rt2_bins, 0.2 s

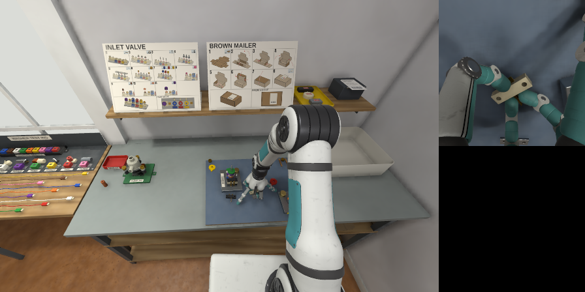R 520 10 16, 0 -1 -100, 93 36 0, 18, tips 0 -17 131, 111 -36 131, 10 13 132, -10 13 132, -108 -35 134. Base. Camera 24 189 857, 71 1 -71, 2 -100 0

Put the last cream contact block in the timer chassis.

0 128 128 132 128 128 128 252 128 128 128 126 129 130 128 128 128 128 128 128 132 130 131 128 128 128
